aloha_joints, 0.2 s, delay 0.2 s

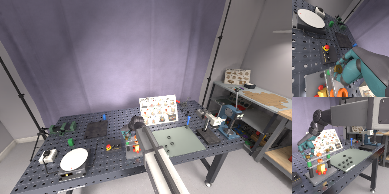R joints -13 91 131 21 -61 -42, 710 228 1021, 3 -5 -100, 65 76 -2, 23, tips 16 27 122, 24 65 123, 6 66 123, -8 29 69, -16 30 59. Torso joints 712. Base. Camera 44 161 1720, 88 -11 -47, -12 -99 0
[-0.236, 1.589, 0.131, 0.361, -1.061, -0.735, 0.24, 0.016, 0.027, 0.122, 0.024, 0.065, 0.123, 0.006, 0.066, 0.123, -0.008, 0.029, 0.069, -0.016, 0.030, 0.059, 0.712, 0.000, 0.000, 0.000]

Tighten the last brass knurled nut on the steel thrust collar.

[-0.388, 1.588, 0.120, -0.341, -1.040, 0.480, 0.09, 0.017, 0.045, 0.116, 0.022, 0.054, 0.121, 0.006, 0.058, 0.120, -0.008, 0.029, 0.065, -0.016, 0.031, 0.058, 0.712, 0.000, 0.000, 0.000]
